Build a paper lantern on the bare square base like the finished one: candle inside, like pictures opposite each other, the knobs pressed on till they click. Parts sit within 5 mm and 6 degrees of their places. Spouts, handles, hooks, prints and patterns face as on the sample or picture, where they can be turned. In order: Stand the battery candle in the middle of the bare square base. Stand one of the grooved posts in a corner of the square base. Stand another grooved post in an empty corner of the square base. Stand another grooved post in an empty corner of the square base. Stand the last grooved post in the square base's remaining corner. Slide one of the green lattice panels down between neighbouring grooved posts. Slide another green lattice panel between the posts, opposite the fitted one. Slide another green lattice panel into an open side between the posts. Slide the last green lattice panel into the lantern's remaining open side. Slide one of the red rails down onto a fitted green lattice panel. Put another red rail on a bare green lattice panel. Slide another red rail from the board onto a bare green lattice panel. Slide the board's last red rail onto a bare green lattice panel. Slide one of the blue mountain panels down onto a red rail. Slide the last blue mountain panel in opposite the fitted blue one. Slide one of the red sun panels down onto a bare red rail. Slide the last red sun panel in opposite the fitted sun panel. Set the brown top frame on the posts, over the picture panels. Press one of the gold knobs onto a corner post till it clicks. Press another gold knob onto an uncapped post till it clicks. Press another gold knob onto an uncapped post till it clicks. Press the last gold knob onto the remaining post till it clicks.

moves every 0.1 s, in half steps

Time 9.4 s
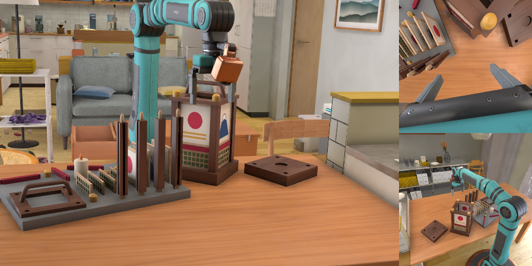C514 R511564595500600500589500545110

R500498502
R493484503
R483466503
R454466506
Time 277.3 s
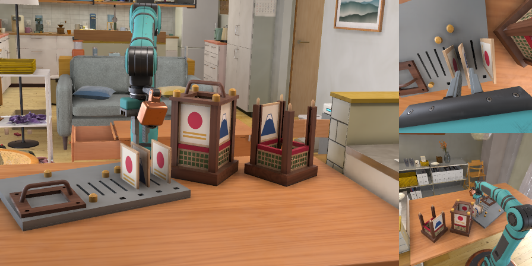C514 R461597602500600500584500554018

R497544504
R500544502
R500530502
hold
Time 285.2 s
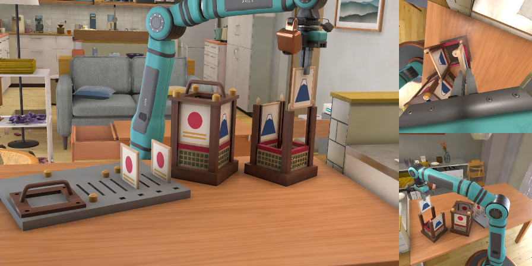C514 R583547636500600500569500428005

R498512502
R496510501
hold
hold
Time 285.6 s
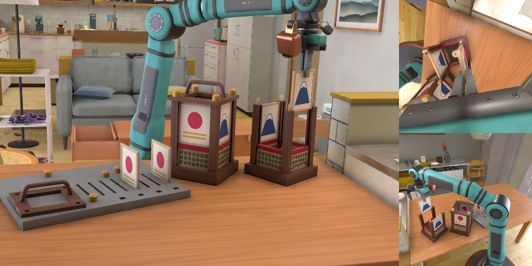C514 R583549636500600500569500428005

hold
R498516502
R498538500
R500560500
R500572500
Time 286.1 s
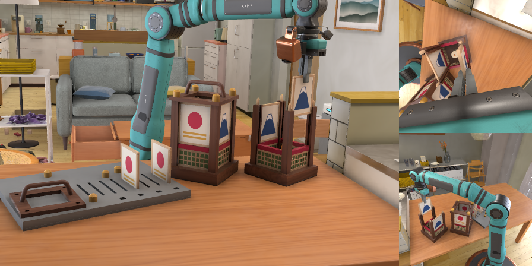C514 R583554636500600500569500428005

R500578500
R498580500
R498580500
R498576500
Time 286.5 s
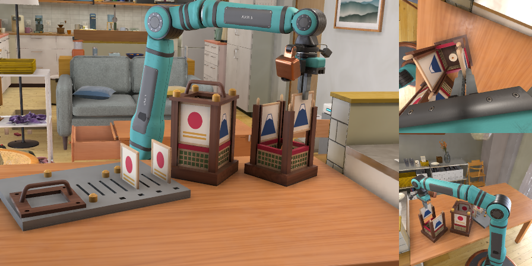C514 R584568636500600500570500428005

R498562500
R498548500
R498532500
R498524502
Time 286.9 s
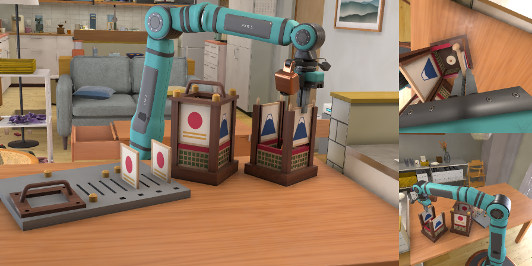C514 R584578636500600500569500428005

R498512502
hold
hold
hold
R498498500500500498513
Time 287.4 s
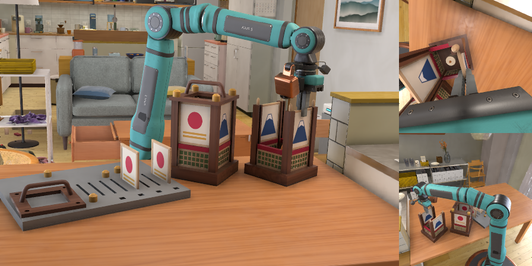C514 R584579636500600500569500428005

hold
hold
R498496502
hold
